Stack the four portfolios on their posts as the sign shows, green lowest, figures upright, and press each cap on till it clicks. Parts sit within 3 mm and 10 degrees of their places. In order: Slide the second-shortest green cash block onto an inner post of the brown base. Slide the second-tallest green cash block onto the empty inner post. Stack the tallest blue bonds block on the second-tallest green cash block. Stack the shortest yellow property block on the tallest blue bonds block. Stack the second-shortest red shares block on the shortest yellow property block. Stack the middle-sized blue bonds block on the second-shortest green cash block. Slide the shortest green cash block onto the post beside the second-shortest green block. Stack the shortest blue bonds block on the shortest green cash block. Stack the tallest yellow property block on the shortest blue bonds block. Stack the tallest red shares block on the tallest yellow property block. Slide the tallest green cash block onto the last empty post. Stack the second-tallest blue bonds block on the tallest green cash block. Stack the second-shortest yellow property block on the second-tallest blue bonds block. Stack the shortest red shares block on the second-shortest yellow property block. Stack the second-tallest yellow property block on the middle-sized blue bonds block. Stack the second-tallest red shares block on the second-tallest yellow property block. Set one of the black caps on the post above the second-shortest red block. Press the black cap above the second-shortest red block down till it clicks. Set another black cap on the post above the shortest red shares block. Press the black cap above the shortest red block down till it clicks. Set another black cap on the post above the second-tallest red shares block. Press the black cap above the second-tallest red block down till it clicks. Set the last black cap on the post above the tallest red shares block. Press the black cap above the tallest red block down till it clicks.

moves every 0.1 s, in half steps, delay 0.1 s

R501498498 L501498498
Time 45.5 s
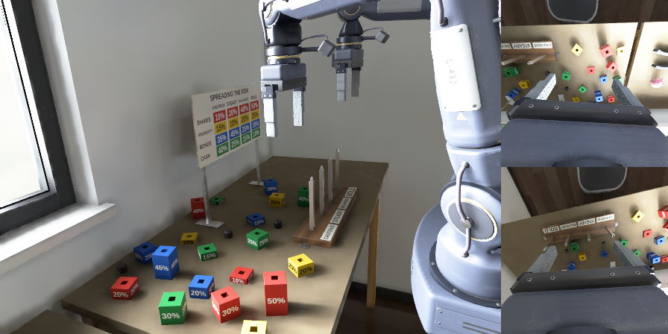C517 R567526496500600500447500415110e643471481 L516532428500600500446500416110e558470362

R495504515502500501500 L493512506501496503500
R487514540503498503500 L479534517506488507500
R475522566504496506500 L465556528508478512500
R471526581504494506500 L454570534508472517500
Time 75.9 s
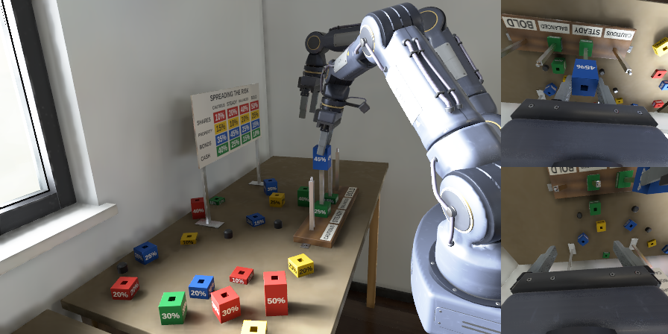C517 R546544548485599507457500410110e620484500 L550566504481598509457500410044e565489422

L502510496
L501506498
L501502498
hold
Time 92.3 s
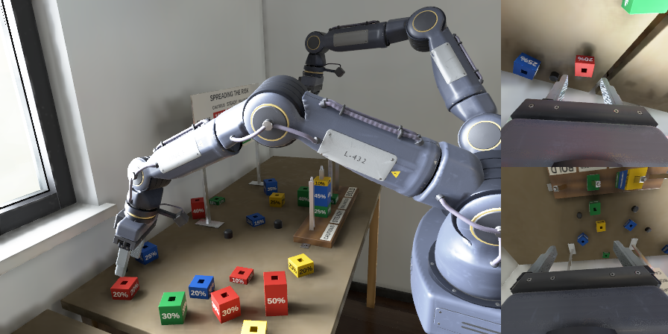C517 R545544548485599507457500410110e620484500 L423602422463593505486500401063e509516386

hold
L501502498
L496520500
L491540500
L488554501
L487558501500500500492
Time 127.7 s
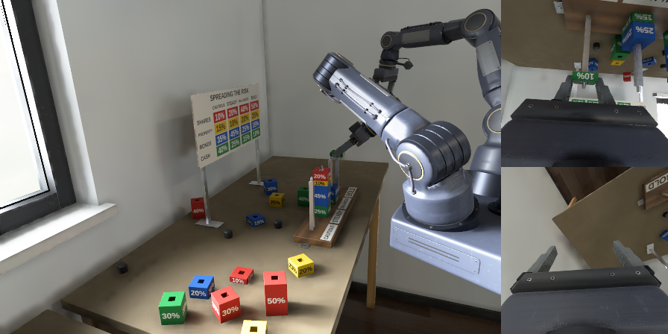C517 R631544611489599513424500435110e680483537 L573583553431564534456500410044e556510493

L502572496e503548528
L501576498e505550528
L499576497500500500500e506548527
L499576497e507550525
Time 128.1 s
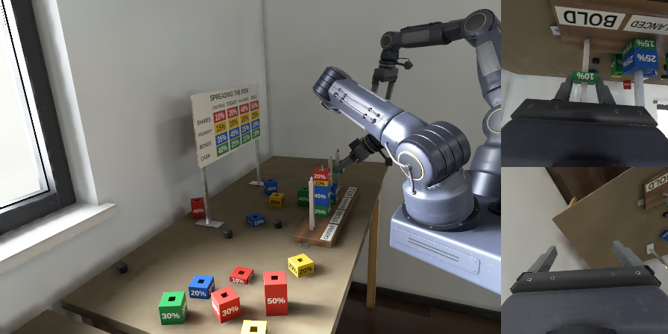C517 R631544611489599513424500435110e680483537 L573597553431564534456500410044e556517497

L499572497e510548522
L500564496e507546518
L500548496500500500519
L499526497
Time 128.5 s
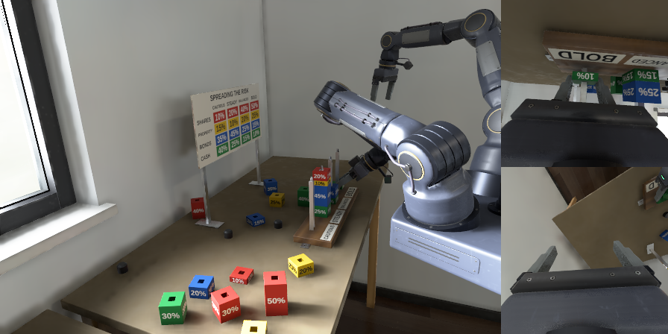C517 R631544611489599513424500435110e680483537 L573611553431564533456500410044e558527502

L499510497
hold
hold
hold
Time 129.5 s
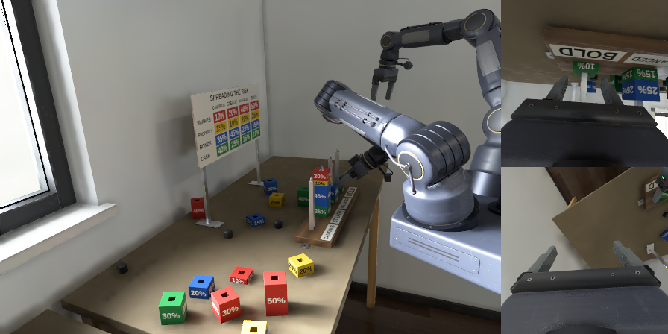C517 R631544611489599513424500435110e680483537 L573605552430565531460500409063e558522500

L500386496499484497500e492448473
L496386494500484496500
L490388489498482495500e506434466
L478394481498478495500e509430460
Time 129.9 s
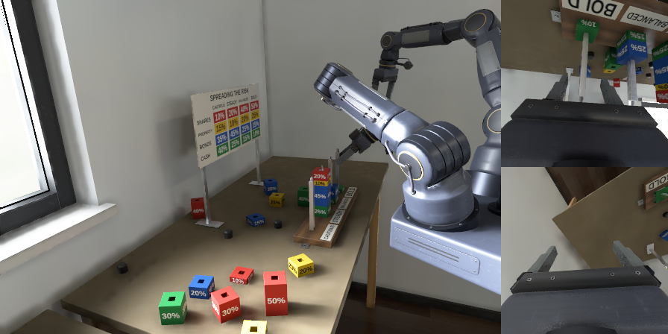C517 R631544611489599513424500435110e680483537 L573581552429568522471500404063e557509493

L456414472499470493500e501436454
L433438459500464491500e488446449
L415476449500464491500e466470452
L407506443500464491500e451492458
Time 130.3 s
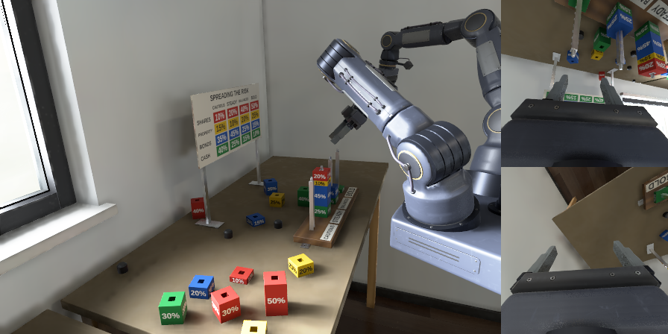C517 R631544611489599513424500435110e680483537 L562565545431572505493500400063e555498483

L406532445500466491500e447506466
L408544446500470491500e449512467
L410550447501472494500e451514467
L412552446501474494500e453516468
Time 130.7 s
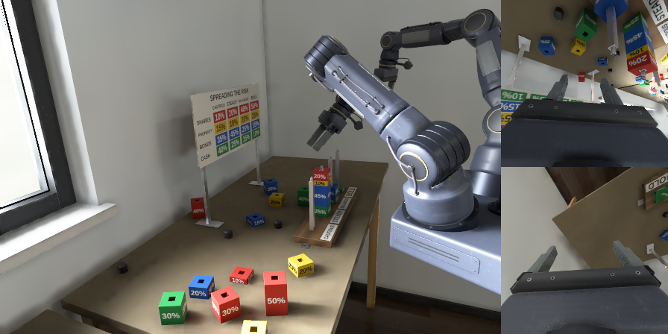C517 R631544611489599513424500435110e680483537 L545571535435576491514500401063e546498477

L415552449502476495500e455518469
L417556450502476495500e457522470
L417558450502478495500e458524471
L419560451502480495500e460526471
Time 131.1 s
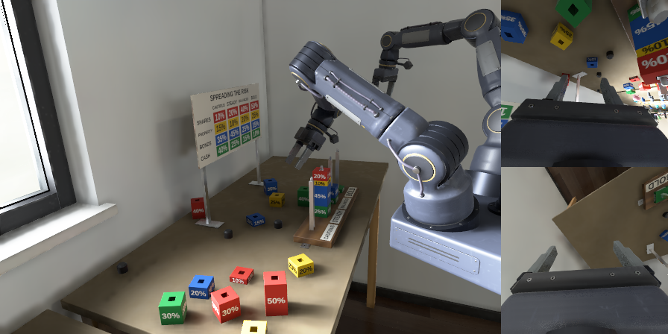C517 R631544611489599513424500435110e680483537 L524584523443579479535500406063e534503468

L421564452502482496500e461530474
L423564453502484496500e465532476
L431558458502488496500e470530480
L444548464503490497500e473528482
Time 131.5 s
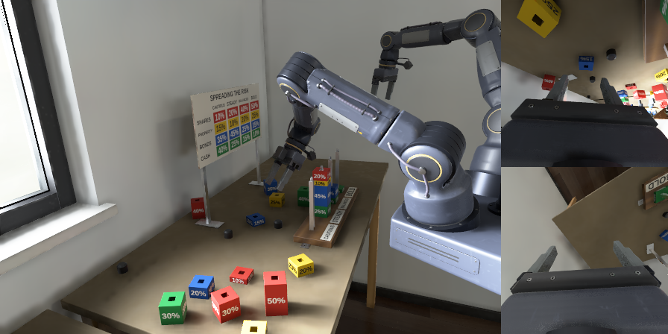C517 R631544611489599513424500435110e680484537 L507598512448581472547500411063e527510462

L468530479503494499500
L485512489
hold
hold
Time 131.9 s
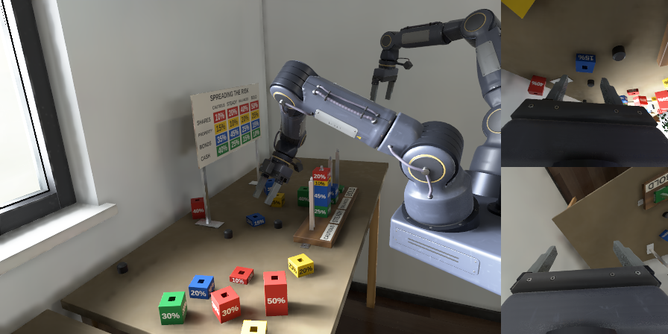C517 R631544611489599513424500435110e680484537 L501604508450582471550500413063e525512460

L503498499
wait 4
L503500499
hold
hold
hold
L493518495
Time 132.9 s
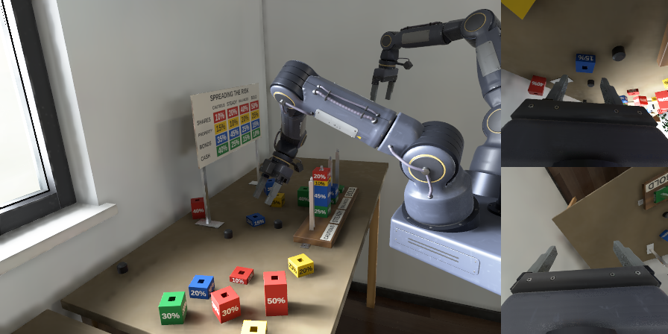C517 R631544611489599513424500435110e680484537 L501604508450582471550500413063e525512460

L487538490
L482552487
L482554487500500500492
L483550488
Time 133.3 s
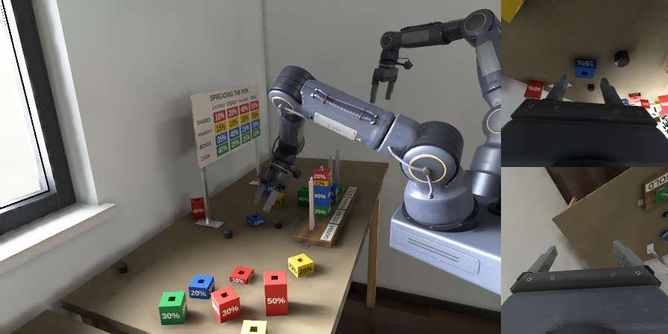C517 R631544611489599513424500435110e680484537 L498612507450582471550500413063e523517462

L486536492
L493522495
hold
hold
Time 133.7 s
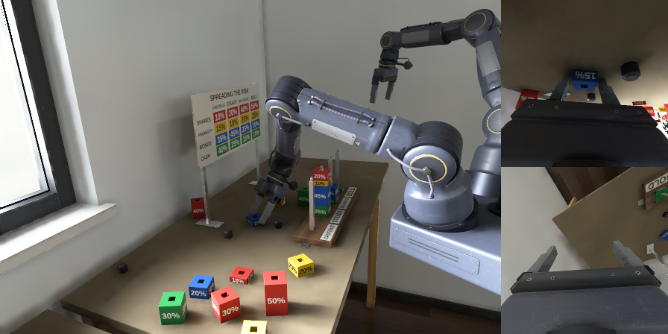C517 R631544611489599513424500435110e680484537 L496619505450582471550500413055e522520463

L501498498500500500478
hold
hold
L501498498
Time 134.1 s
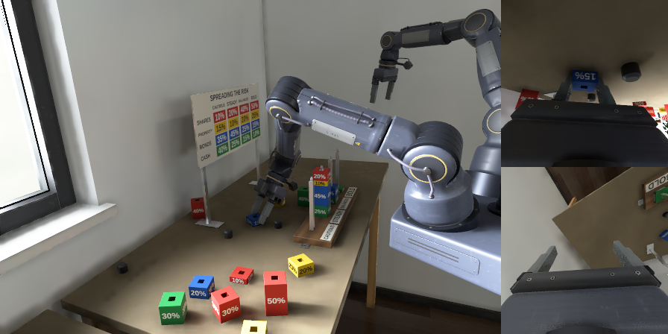C517 R631544611489599513424500435110e680484537 L496619505450582471550500413044e522521463

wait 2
L516472507500506500500e502488495
L531446518500512500500
L545424527500518500500
L552412530500520500500
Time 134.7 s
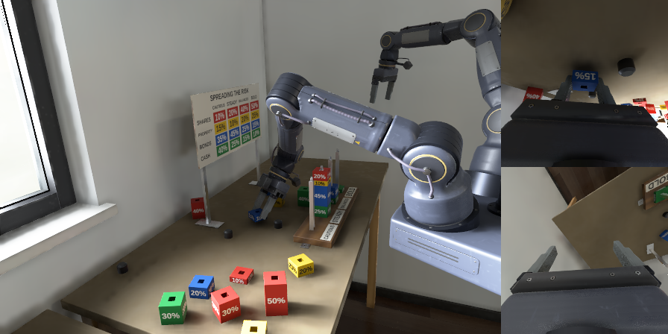C517 R631544611489599513424500435110e680484537 L500612508449582474545500411044e524514461

L556406531500520500500
L553408532500522500500e526452492
L555410533500522500500e526458492
L561412536500524500500e528460495
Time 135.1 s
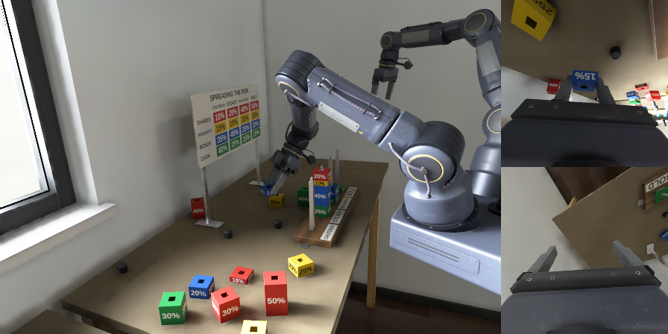C517 R631544611489599513424500435110e680483537 L510595514445582482532500405044e529505460

L564420537500524500500
L572426541500526500500
L578440546500528500500
L586450549500530500500e526488525
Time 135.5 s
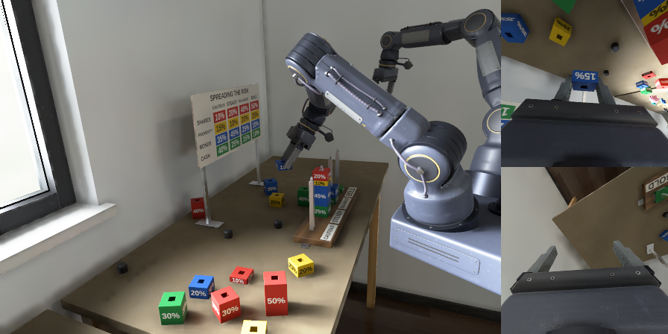C517 R631544611489599513424500435110e680484537 L523578523443582492514500401044e535497460

L589462551500532500500e525496533
L591474551500532500500e526502540
L596488554500532500500e531508549
L598498555500532500500e533512554
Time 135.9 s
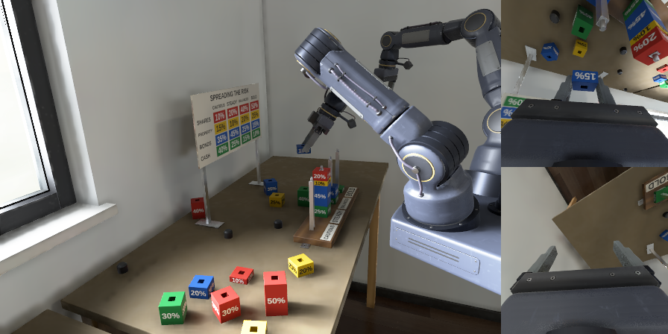C517 R631544611489599513424500435110e680483537 L542569535443582505490500400044e541495466

L598506555502532501500e534516557
L595512551502532501500e535518555
L591514547500530500500e536520551
L574510540500524500500e531518542
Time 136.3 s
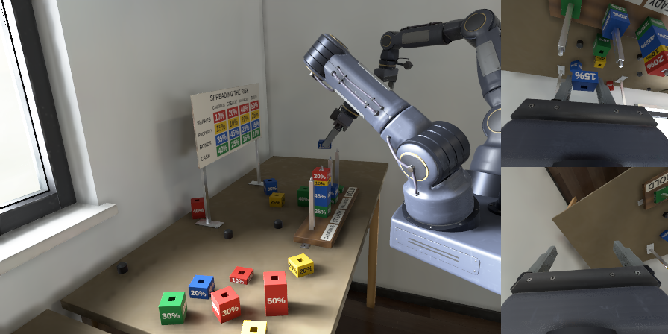C517 R631544611489599513424500435110e680483537 L563571547445581519467500406044e548498478

L546506525501514498500
L516500507501506498500
L503500499
hold
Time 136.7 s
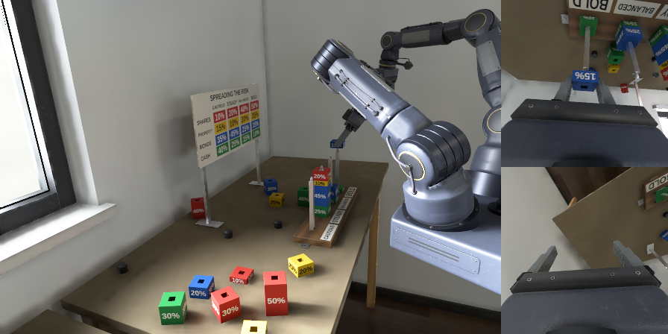C517 R631544611489599513424500435110e680483537 L573572553448582525457500410044e553500484

hold
hold
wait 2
L498498495
hold
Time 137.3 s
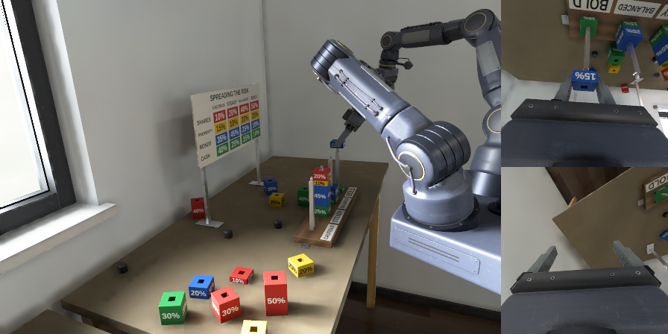C517 R631544611489599513424500435110e680483537 L573572553448582525456500410044e553500484

hold
L499498497
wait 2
L500504496
L500508496
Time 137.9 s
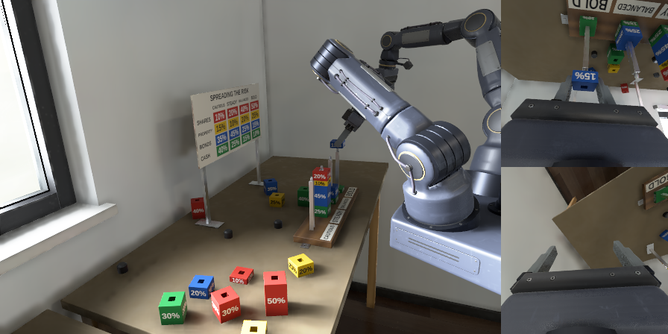C517 R631544611489599513424500435110e680483537 L573573553448582525456500410044e553500484

L500510496
L499510497
L499510497
L499510497
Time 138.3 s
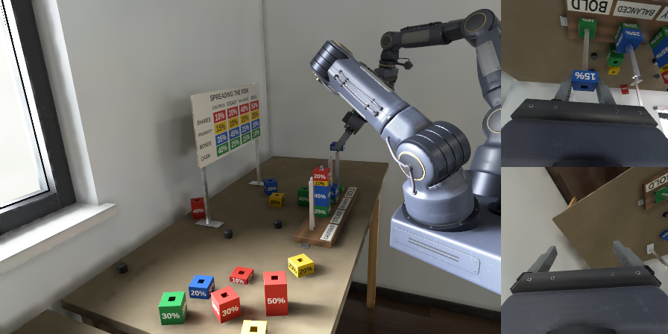C517 R631544611489599513424500435110e680483537 L573575553448582525456500410044e553501485

L501508498
L501510498
L501510498
L499510497
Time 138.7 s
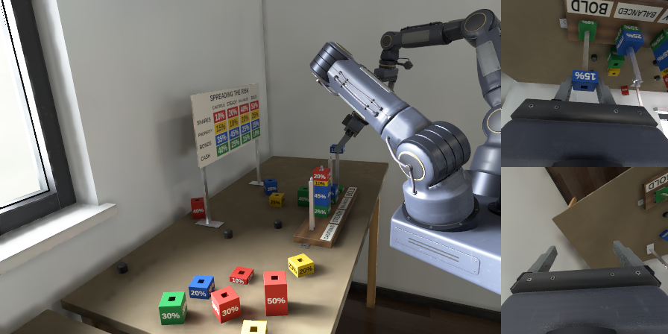C517 R631544611489599513424500435110e680483537 L573577553448582525456500410044e553502485

hold
hold
hold
L500526496
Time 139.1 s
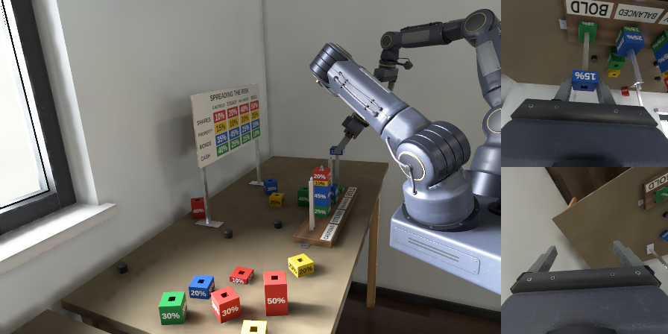C517 R631544611489599513424500435110e680483537 L573578553448582525456500410044e553502486

L500556496e496530520
L499576497e494542528
L501582498e498546530
L501584498e500546529
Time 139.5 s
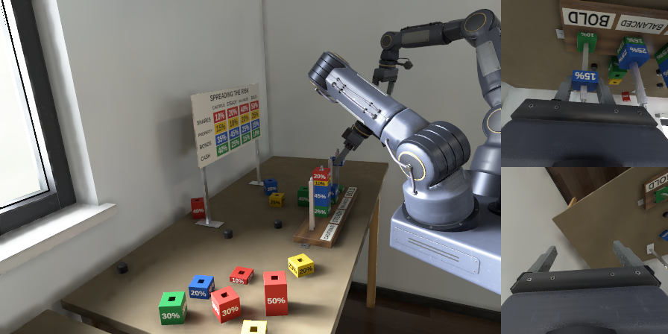C517 R631544611489599513424500435110e680483537 L573591553448582525456500410044e552507489

L502582496e501546527
L500572496e500542524
L499558497501500498519
L501534498
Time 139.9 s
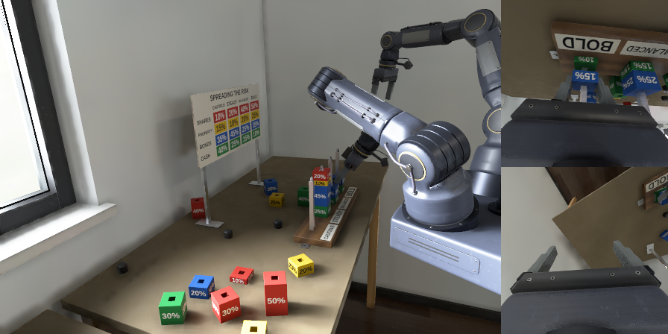C517 R631544611489599513424500435110e680483537 L573608553448582525456500410044e552517495

hold
hold
hold
L499498497
hold
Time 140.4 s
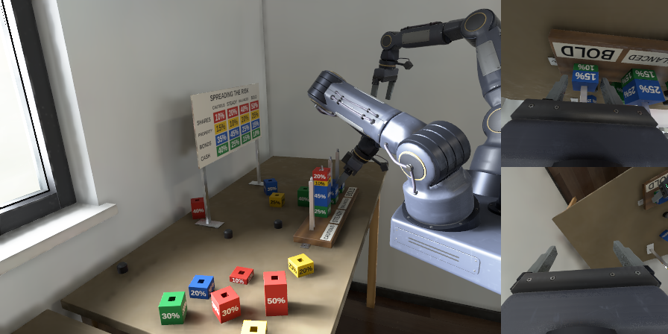C517 R631544611489599513424500435110e680483537 L573611553449582525456500410063e553520497

hold
L501470498500508500500
L503438499500518500500
L505412498500524500500
L505400498500526500500e481442450
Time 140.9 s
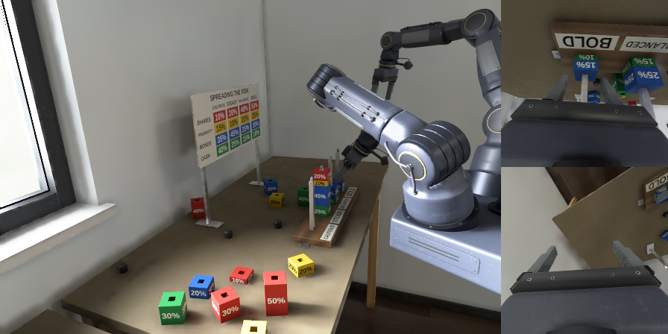C517 R631544611489599513424500435110e680483537 L574602553451582529449500414063e552515494

L503394499500530500500e476444441
L497396497500534500500e474446436
L489408495500534500500e471452432
L482422492500536500500e467462431
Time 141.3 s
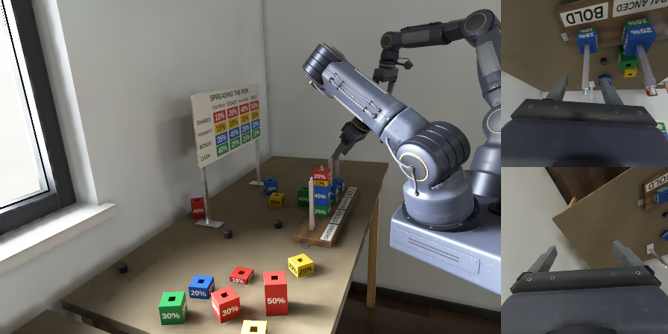C517 R631544611489599513424500435110e680484537 L574580553459582540430500428063e547502481

L472446490500536500500e463476431
L464462488500536500500
L454480486500536500500
L446494483502536501500
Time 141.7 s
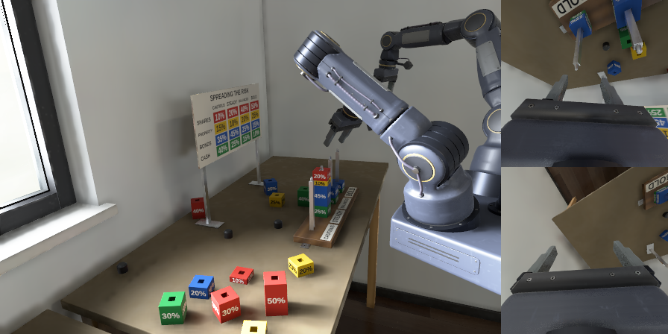C517 R631544611489599513424500435110e680484537 L566569550473582550412500452063e538495462

L439512480502536501500
L435524480500536500500e450524434
L426538478500536500500
L421548476500536500500
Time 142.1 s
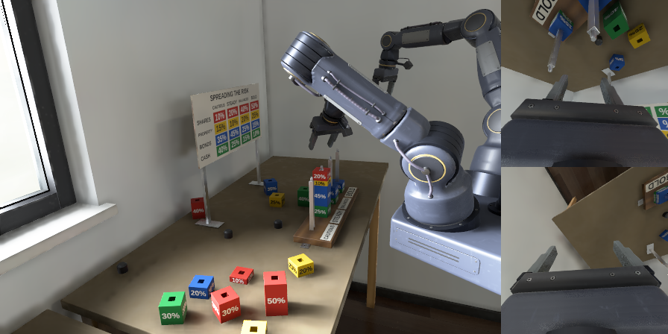C517 R631544611489599513424500435110e680484537 L554573547485582555403500474063e531497450

L422552474500536500500
L420556473500538500500e446572445
L419556475500538500500e445588447
L420556473500536500500e451596452
